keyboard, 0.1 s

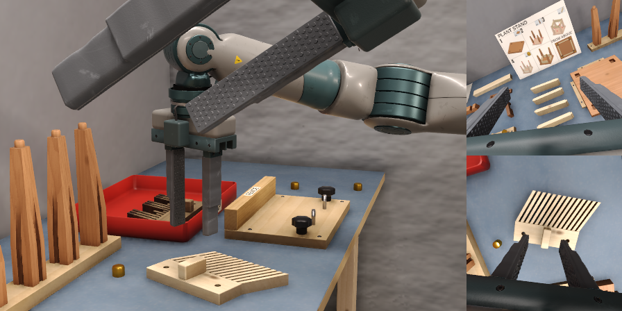R -61 297 940, -1 100 1, 77 1 -64, 56. L -49 46 401, -80 55 25, 44 24 86, 128. Base. Camera 397, 0 20 98, 100 0 0

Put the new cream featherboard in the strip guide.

-
